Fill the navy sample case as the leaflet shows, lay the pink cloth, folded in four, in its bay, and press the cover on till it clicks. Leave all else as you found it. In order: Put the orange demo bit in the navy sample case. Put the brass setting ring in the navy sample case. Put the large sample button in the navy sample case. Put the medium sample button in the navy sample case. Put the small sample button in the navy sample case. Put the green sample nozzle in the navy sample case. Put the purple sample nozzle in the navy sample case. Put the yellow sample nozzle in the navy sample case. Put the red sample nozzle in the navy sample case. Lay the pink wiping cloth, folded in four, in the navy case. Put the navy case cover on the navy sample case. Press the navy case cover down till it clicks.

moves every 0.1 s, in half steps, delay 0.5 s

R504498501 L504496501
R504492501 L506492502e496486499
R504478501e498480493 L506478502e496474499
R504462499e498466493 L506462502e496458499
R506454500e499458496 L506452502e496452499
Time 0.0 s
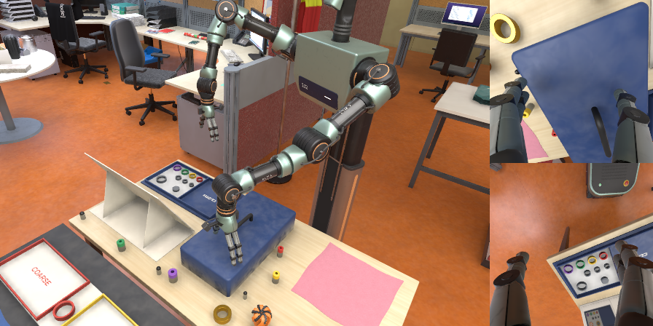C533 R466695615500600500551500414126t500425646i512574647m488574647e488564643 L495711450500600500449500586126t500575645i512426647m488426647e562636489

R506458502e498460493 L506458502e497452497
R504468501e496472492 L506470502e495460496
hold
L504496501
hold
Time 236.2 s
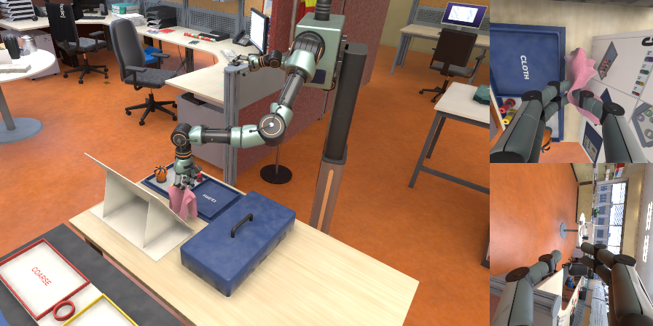C533 R496649723409531529471405509029t500477646i512522646m488523647e625655705 L454707520499600498439498421000t500509645i512494647m488495646e534638514

L538524548483500511500
L536528547483500513500
L536532547480500514500
L533532544479500516500
L533536544479498516500
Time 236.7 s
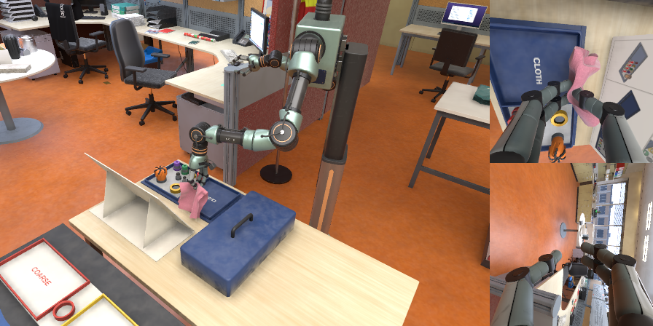C533 R496649723409531529471405509029t500477646i512522646m488523647e625655705 L464713533489599487440484422000t500509645i512494647m488495646e546646518

L534536540479498516500
L534538540479500516500
L533538537479500516500
L526532533483500513500
L523526525486500510500
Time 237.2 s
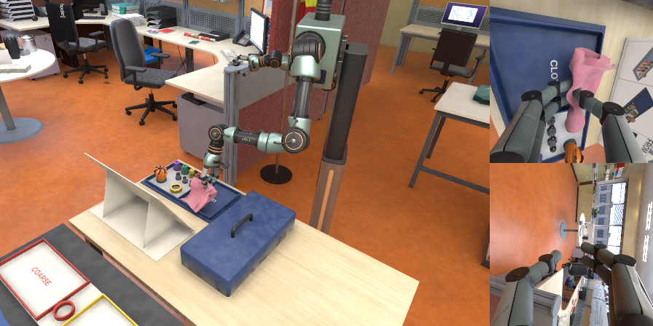C533 R497649723409531529471405509029t500477646i512522646m488523647e625655705 L473722544477593470444463426000t500509645i512494646m488495646e561658536

L512514515491502507500
hold
L501500498
hold
hold
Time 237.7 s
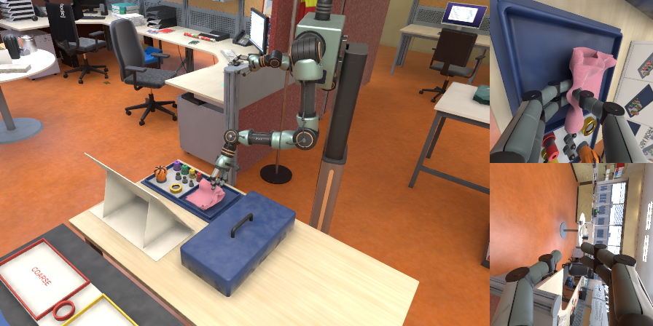C533 R497649724409531529471405509029t500477646i512522646m488523647e625655705 L480731553466583456450444434000t500509645i512494646m488495646e573663556

hold
hold
L501498498
hold
hold
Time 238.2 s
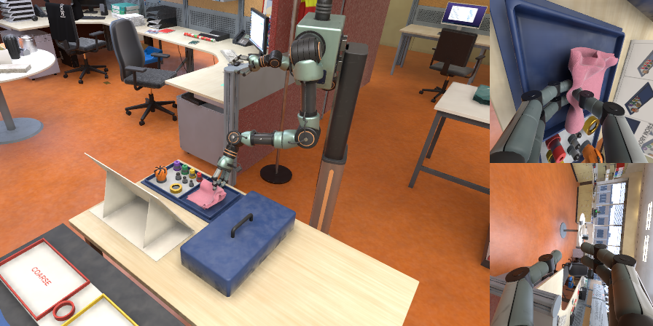C533 R497649723409531529471405509029t500477646i512522646m488523647e625655705 L480732554465582455450443435000t500509645i512494646m488495646e574663558

hold
Lt500479488i500516492m500515492
Lt500492495i500504497m500503497
Lt500507499i500490500m500489500
Lt500513500i500485500m500484500
Lt500515501i500485501m500483501
Lt500510501i500491501m500490501
Lt500503500i500497500m500496500
hold
L505488504t500499500m500501500
L509466510503500499500
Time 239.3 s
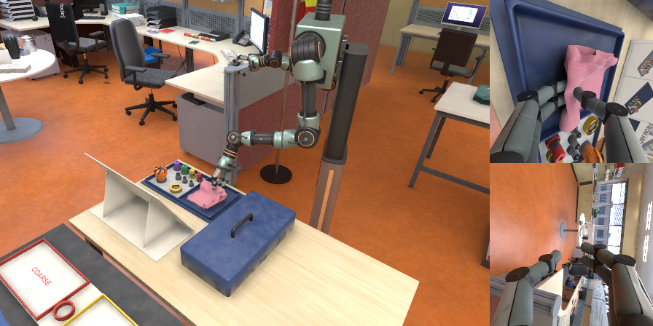C533 R497649723409531529471405509029t500477646i512522646m488523647e625655705 L480732554465582455450443435015t500517645i512484646m488485646e574663558

L508460507512498491500
L499470496526498480500
L490484486535500472500
L486490480541502470500
L486494480541500470500
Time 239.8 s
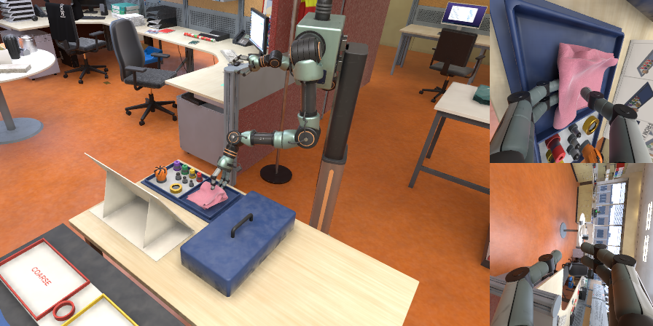C533 R497649723409531529471405509029t500477646i512522646m488523647e625655705 L480730555465582455450443435026t500522645i512479646m488479646e575663558

L487498478541500468500
L488510481535500474500
L491526484521500484500
L495538490510500491500
L499540496
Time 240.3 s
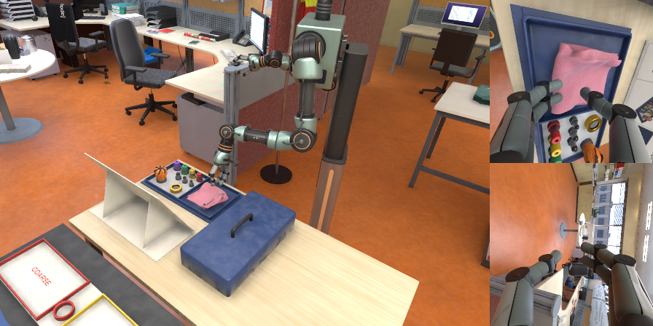C533 R497649723409531529471405509029t500477646i512522646m488523647e625655705 L479725553483596479441473424026t500522645i512479646m488479647e562659537

L502528501
L502514501
L501488498
L502458494
L507448479
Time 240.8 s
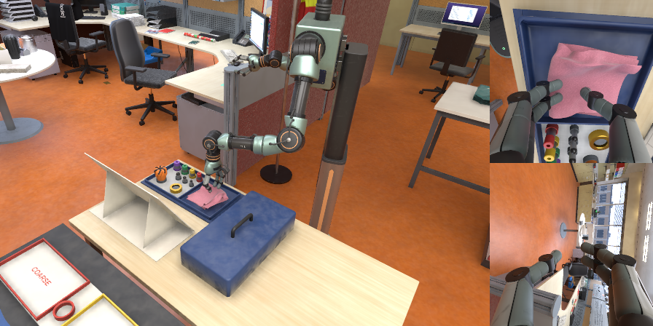C533 R496649723409531529471405509029t500477646i512522646m488523647e625655705 L477731550501600500439500421026t500522645i512479646m488479647e552656532

L517462457
L519490447
L518518449502498501500
L512536466
L505540485
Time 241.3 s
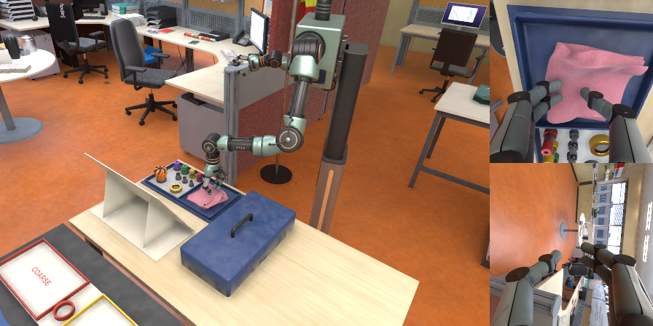C533 R497649723409531529471405509029t500477646i512522646m488523647e625655705 L477729549500600500439500421026t500522645i512479646m488479647e553654528

L503530499
hold
L502488501
L502460501
L503436499
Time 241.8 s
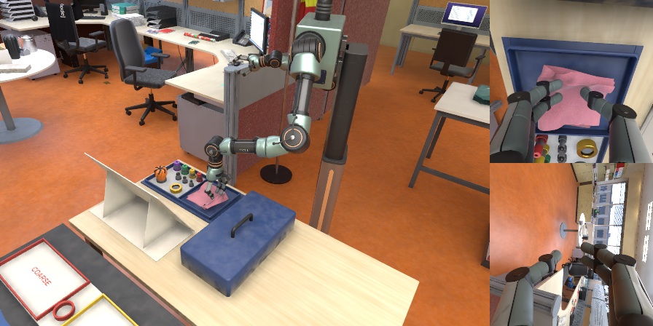C533 R497649723409531529471405509029t500477646i512522646m488523647e625655705 L481731538500600500440500420026t500522645i512479646m488479647e554650521

L503420499
L502422501
L502428501
L502448501
L504474501
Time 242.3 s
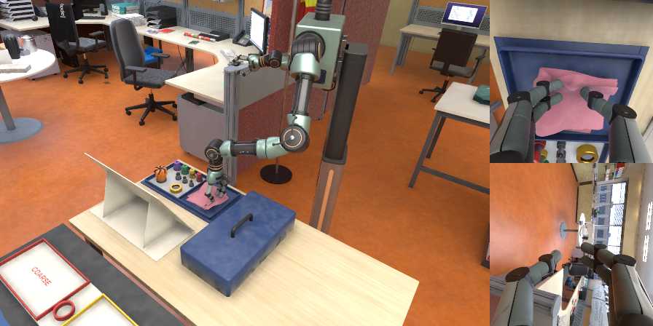C533 R496649723409531529471405509029t500477646i512522646m488523647e625655705 L481731538500600500440500420026t500522645i512479646m488479647e555649520

hold
hold
hold
hold
L489492471500480500500t500504500i500496500m500496500
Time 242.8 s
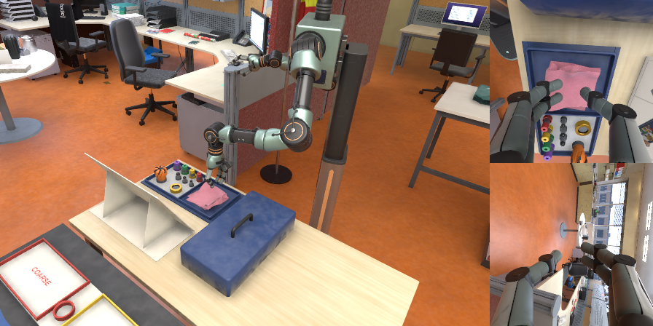C533 R497649723409531529471405509029t500477646i512522646m488523647e625655705 L481712538500600500440500420026t500522645i512479646m488479647e553637508

L474484442500460500500
L466480422500446500500m500496500
L465478415500440500500
L462476410499434502500
L460474409499434502500
L463476412500436500500
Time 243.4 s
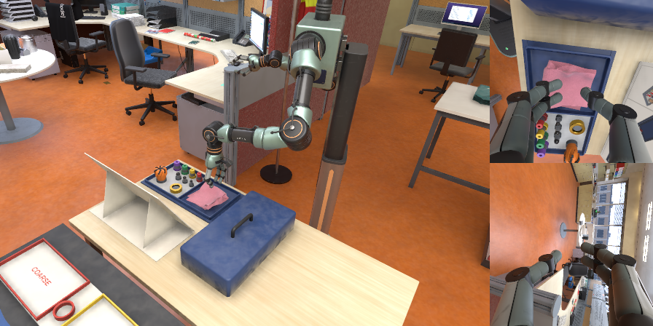C533 R497649723409531529471405509029t500477646i512522646m488523647e625655705 L478710532500600500452500412031t500524645i512477646m488477647e550633504

L465476415500438500500
L466478418499442502500
L469480427497448501500
L476482443498456499500
L485486459500468500500
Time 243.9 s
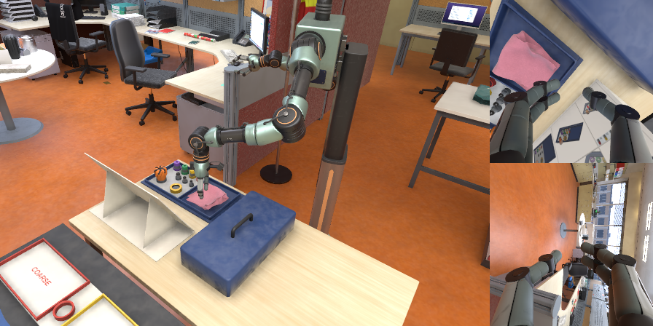C533 R496649723409531529471405509029t500477646i512522646m488523647e625655705 L467705509500600500509500400034t500526645i512475646m488475647e542622499

L493492478499484502500
hold
hold
hold
hold
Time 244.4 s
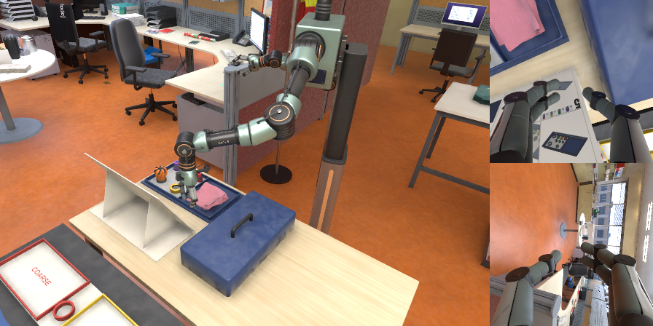C533 R496649723409531529470405509029t500477646i512522646m488523647e625655705 L459700491500600501551500414034t500526645i512475646m488475647e536621501

hold
hold
L502496501
hold
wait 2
B501498504
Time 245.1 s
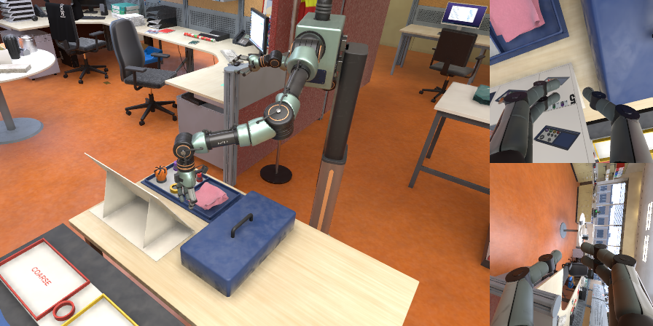C533 R496649723409531529471405509029t500477646i512522646m488523647e625655705 L459700490500600500552500415034t500526645i512475646m488475647e535621501

B502491516
B505481533
B507472549
B509466559
B510463565
L503496503 B511463565
B510466562
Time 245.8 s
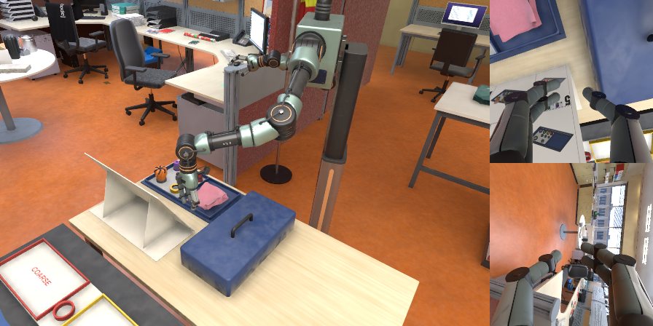C533 R491648721408531525470405507029t500477646i512522646m488523647e621655711 L465701486500600500557500418034t500526645i512475646m488475647e541621502

B508473549
B505481535
B502491518
hold
hold
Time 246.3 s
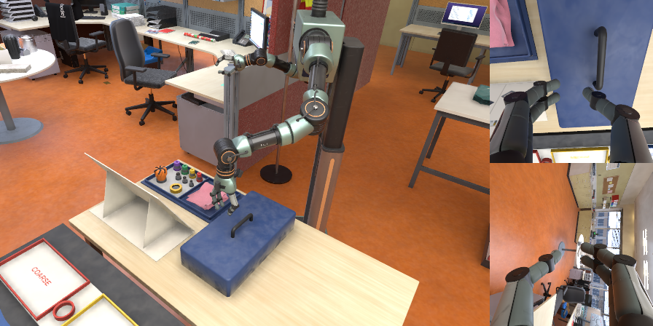C533 R470649716405531503469405501029t500477646i512522646m488523647e599655733 L499699481500600500574500433034t500526645i512475646m488475647e569621512

hold
hold
hold
hold
hold
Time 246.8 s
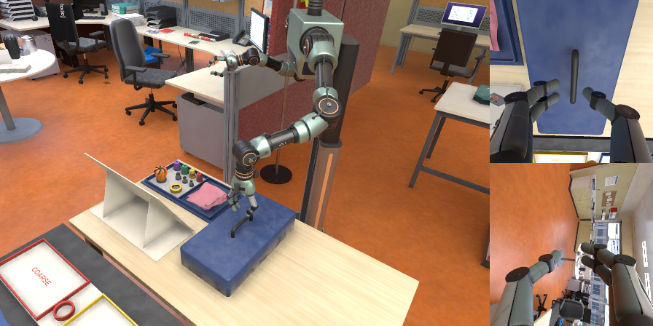C533 R464648711405531497469405499029t500477646i512522646m488523647e592655738 L508700479500600500578500438034t500526645i512475646m488475647e577621515

hold
hold
L504524501
L506550502500498500500
L507554505
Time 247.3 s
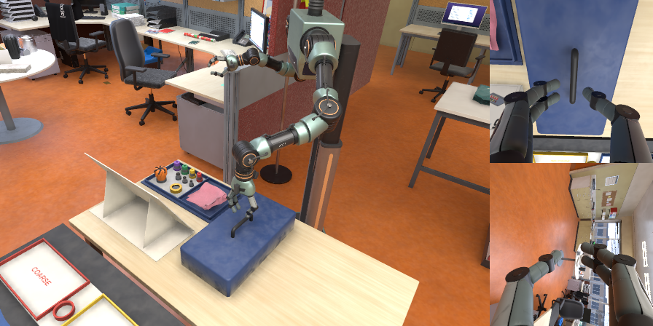C533 R464649712405531497469405499029t500477646i512522646m488523647e592655738 L508700480500600500578500438034t500526645i512475646m488475647e576621515

L505542504
L506522502
L504506501
L504498501
hold
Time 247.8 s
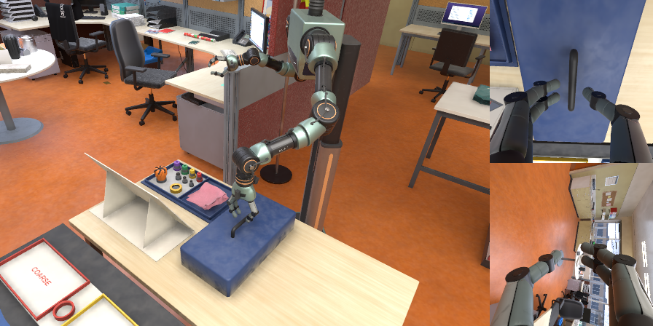C533 R464649711405531497469405499029t500477646i512522646m488523647e591655738 L509708479500600500579501438034t500526645i512475646m488475647e574627519

hold
hold
Lt500495500i500505500m500505500
hold
Lm500505500
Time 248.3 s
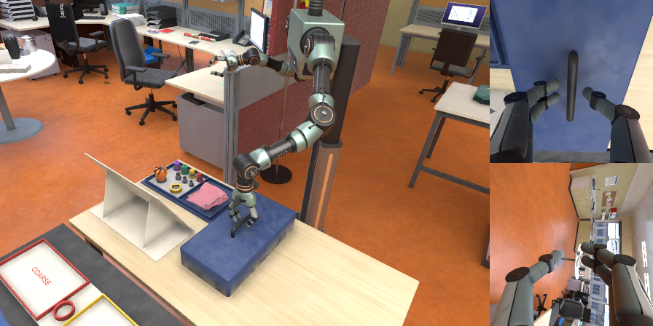C533 R464649711405531497469405499029t500477646i512522646m488523647e592655738 L509711479500600500579500438034t500526645i512475646m488475647e573629520

Lt500495500i500505500m500505500
Lt500496500i500505500m500505500
Lt500496500m500505500
Lt500495500i500505500m500505500
Li500505500m500505500
Lt500496500i500505500m500505500
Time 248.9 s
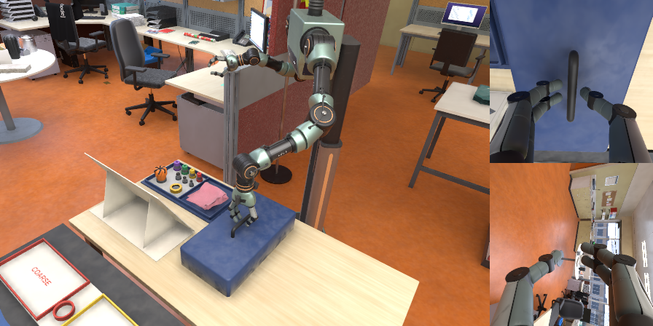C533 R464649711405531497469405499029t500477646i512522646m488523647e592655738 L509711480500600500579500438024t500521645i512480646m488480647e573629520

Lt500501500i500505500m500505500
Lt500495498i500503498m500504498
Lt500486494i500510496m500510496
Lt500477488i500515492m500516492
Lt500476487i500517492m500517491
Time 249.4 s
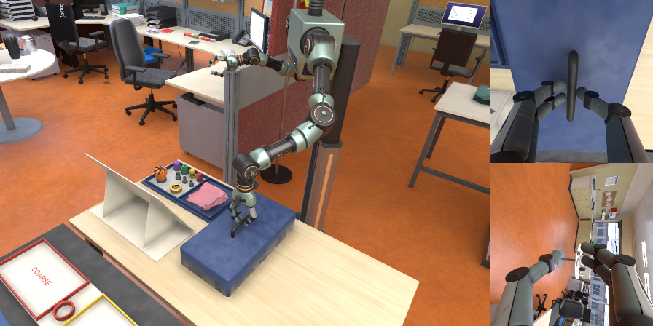C533 R464649711405531497469405499029t500477646i512522646m488523647e592655738 L509711479500600500579500438012t500515646i512486647m488487647e573629520

Lt500477488i500518492m500518491
Lm500518492
hold
hold
hold
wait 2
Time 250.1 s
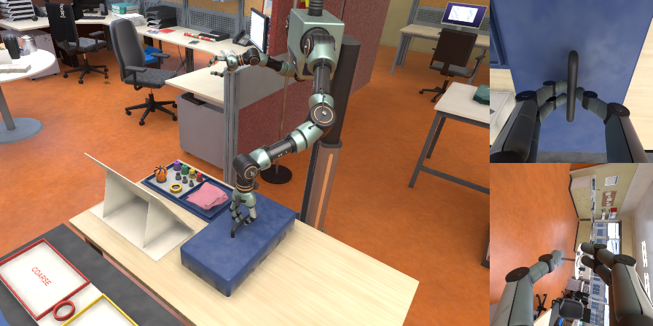C533 R464649711405531497469405499029t500477646i512522646m488523647e592655738 L509712479500600500579500438008t500513644i512488646m488488646e573629520

hold
L501494503
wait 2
L504466501
L503436503
L502412505
L502402513500498500500
L496410541500486500500
L491432571500474500500
L488464591503464499500
L488484600503456499500
L489494602502454501500
